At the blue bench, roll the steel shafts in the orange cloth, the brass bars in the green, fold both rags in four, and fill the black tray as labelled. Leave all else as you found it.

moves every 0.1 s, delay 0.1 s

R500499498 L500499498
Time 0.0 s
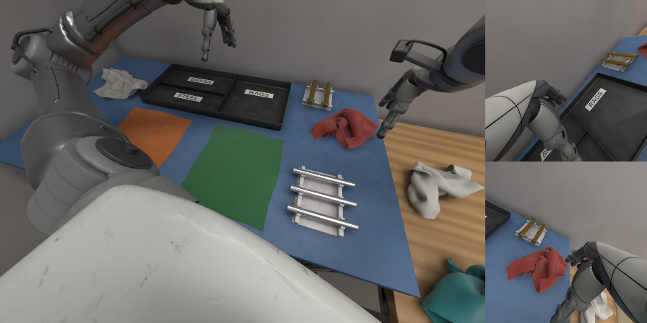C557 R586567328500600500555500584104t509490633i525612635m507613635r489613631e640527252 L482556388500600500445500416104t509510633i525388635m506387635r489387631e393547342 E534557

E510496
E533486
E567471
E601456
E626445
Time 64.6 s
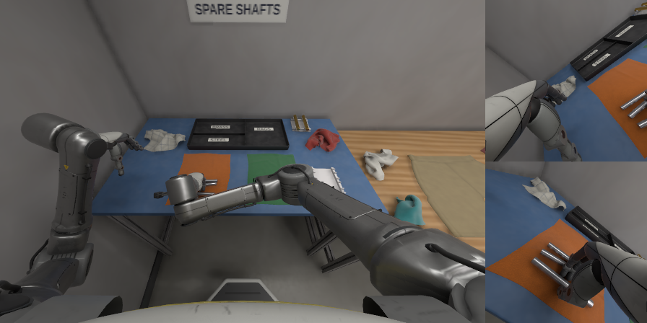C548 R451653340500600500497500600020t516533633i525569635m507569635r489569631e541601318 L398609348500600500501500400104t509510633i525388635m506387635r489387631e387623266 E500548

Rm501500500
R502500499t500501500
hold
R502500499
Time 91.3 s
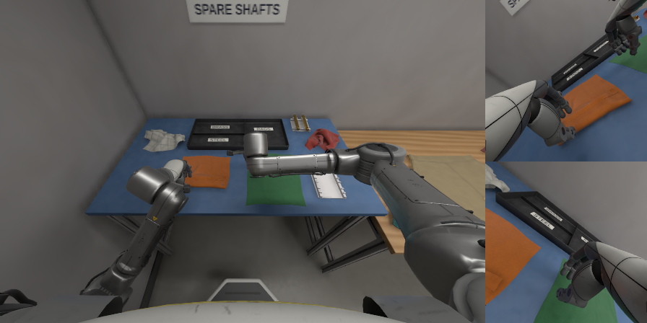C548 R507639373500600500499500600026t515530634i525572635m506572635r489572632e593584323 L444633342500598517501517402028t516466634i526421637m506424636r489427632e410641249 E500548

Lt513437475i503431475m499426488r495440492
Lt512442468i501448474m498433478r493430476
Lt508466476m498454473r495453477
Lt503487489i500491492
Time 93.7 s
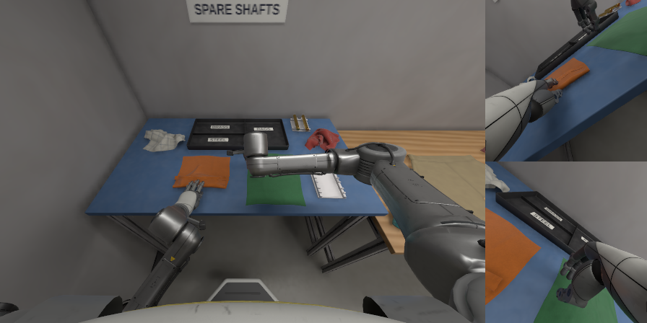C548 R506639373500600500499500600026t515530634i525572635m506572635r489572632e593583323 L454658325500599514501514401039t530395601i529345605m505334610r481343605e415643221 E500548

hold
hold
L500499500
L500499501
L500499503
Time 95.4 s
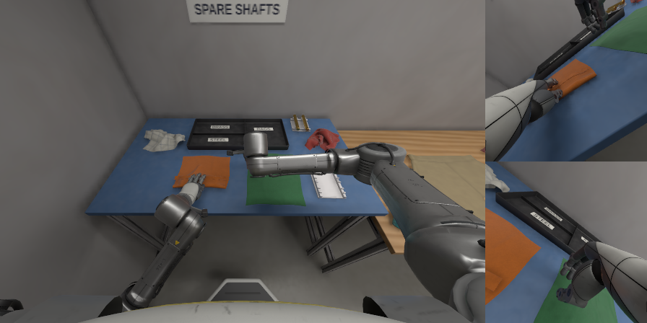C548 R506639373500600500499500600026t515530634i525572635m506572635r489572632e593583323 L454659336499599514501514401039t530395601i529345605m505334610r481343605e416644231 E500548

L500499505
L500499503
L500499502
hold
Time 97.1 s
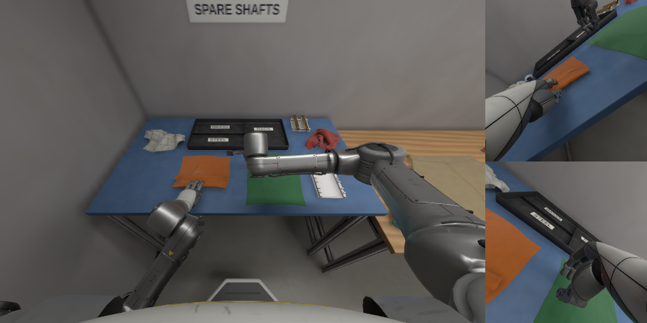C548 R507639373500600500499500600026t515530634i525572635m506572635r489572632e593583323 L454657324500600507501507400039t530395601i529345605m505334610r481343605e416644224 E500548

L500505498
L500503499
L500502499
hold
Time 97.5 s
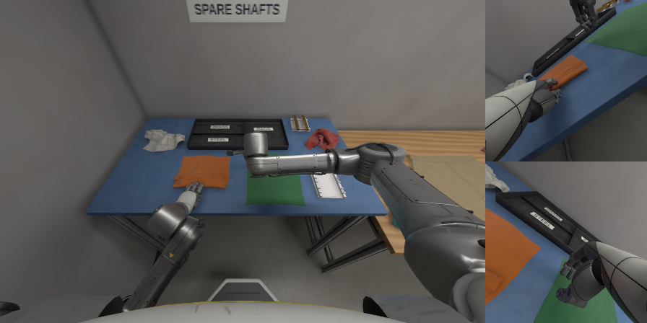C548 R506639373500600500499500600026t515530634i525572635m506572635r489572632e593583323 L454658323500600507501507400040t530395601i529345605m505334609r481343605e416644223 E500548

hold
Lm500502502
hold
Lm500502503
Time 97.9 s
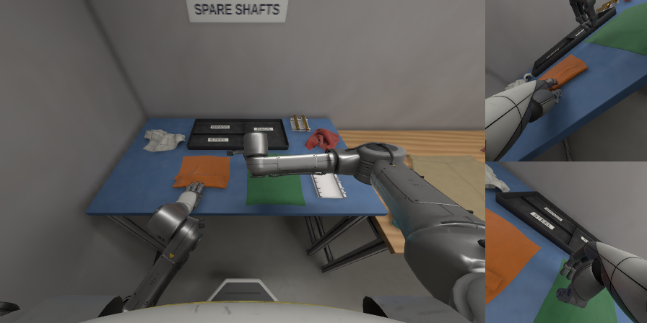C548 R506639373500600500499500600026t515530634i525572635m506572635r489572632e593583323 L454658323500600508501508400040t530395601i529345605m505333609r481343605e416644223 E500548

hold
hold
L501500500m500503503
L501500502m500503503
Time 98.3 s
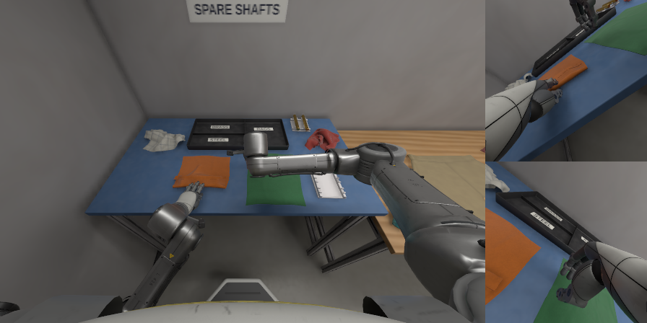C548 R506639373500600500499500600026t515530634i525572635m506572635r489572632e593583323 L454658324500600508501508400040t530395601i529345605m505333609r481343605e416644223 E500548

L500500504e497500510
L500500506
L500500507
L500500508m500502503
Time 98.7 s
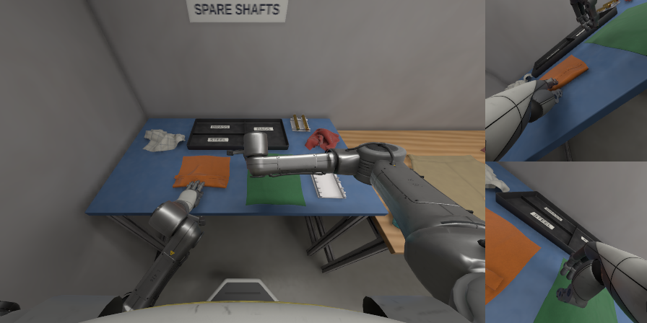C548 R506639373500600500499500600026t515530634i525572635m506572635r489572632e593583323 L454658326500600508501508400039t530395601i529345605m505334610r481343605e416644226 E500548

L500500508
L500500508m500502502
L500499507
L500500508
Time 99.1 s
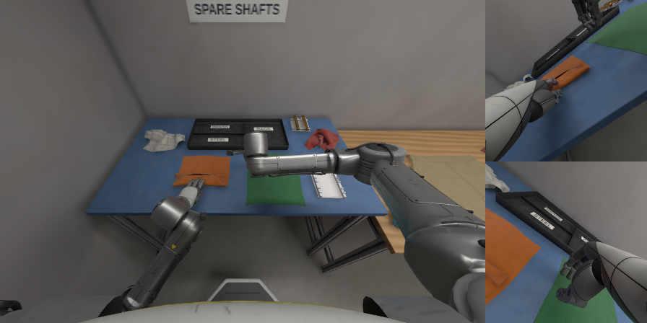C548 R506639373500600500499500600026t515530634i525572635m506572635r489572632e593583323 L453658329500600508501508400039t530395601i529345605m505334610r481343605e416644229 E500548

L501500508
L501500508
L500500508
L500500507
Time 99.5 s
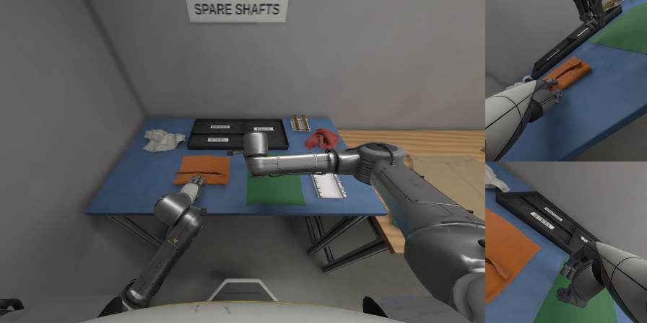C548 R506639373500600500499500600026t515530634i525572635m506572635r489572632e593583323 L454658333500600508501508400039t530395601i529345605m505334610r481343605e416644232 E500548

L500500506
L500500505
L500500503
hold
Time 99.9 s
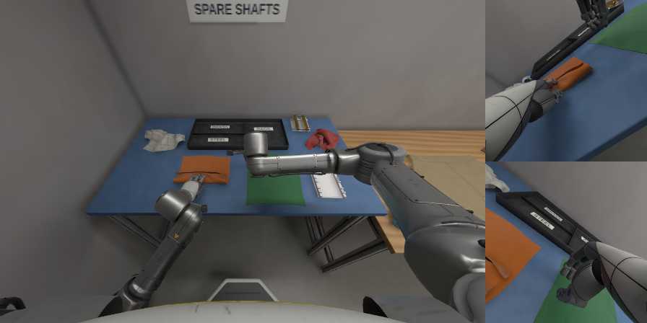C548 R506639373500600500499500600026t515530634i525572635m506572635r489572632e593583323 L453658336500600508501508400039t530395601i529345605m505335610r481343605e416644235 E500548

L500500500
hold
Lm500501501
hold
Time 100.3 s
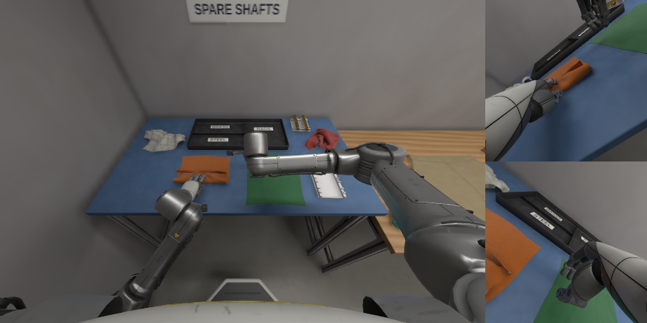C548 R506639373500600500499500600026t515530634i525572635m506572635r489572632e593583323 L453658336500600508501508400039t530395601i529345605m505335610r481343605e416644235 E500548

hold
hold
hold
hold
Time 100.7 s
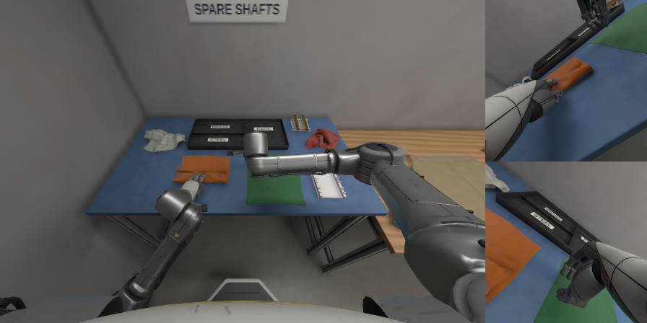C548 R506639373500600500499500600026t515530634i525572635m506572635r489572632e593583323 L453658336500600508501508400039t530395601i529345605m505334610r481343605e416644235 E500548

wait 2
L501499500
L501500502
L500500504
L500500505
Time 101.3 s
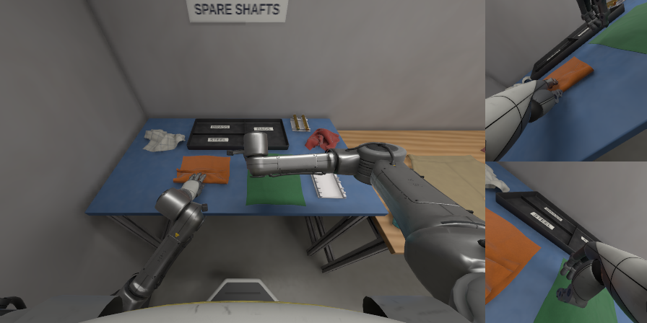C548 R506639373500600500499500600026t515530634i525572635m506572635r489572632e593583323 L454658336500600508501508400039t530395601i529345605m505334610r481343605e416645236 E500548

L500500506
L500500508
L500501508
L501501509m499501502
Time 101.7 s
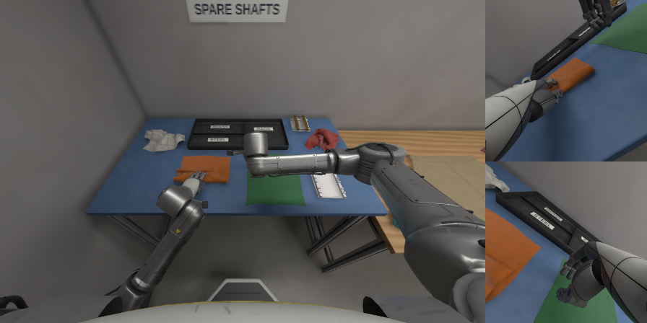C548 R506639373500600500499500600026t515530634i525572635m506572635r489572632e593583323 L453658340500600508501508400039t530395601i529345605m505335610r481343605e417644239 E500548

L501500508
L500500508m500499500
L500500508
L500500508m501499498
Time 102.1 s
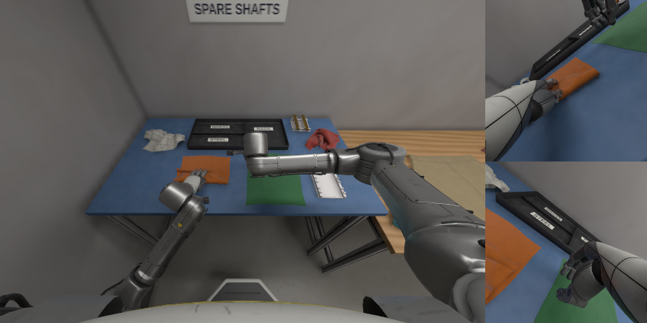C548 R506639373500600500499500600026t515530634i525572635m506572635r489572632e593583323 L453659343500600507501507400039t530395601i529345605m504334611r481343605e417644243 E500548

L500501508m500500499
L500501506m500500499
L500501504m500501500
L500500502t499502502m500497496
